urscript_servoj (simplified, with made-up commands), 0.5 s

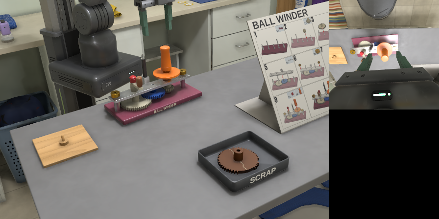R joints 3 17 94 0 70 15, 453 -86 219, 0 0 -100, 30 95 0, 70. Torso joints 487. Camera 1176 -895 543, -58 65 -48, 77 63 -7
servoj([0.0529, 0.2903, 1.6324, 0.0010, 1.2146, 0.2544])
rq_move(93)
set_torso([0.487])

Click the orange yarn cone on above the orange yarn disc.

servoj([0.0490, 0.2651, 1.6223, 0.0018, 1.2532, 0.2579])
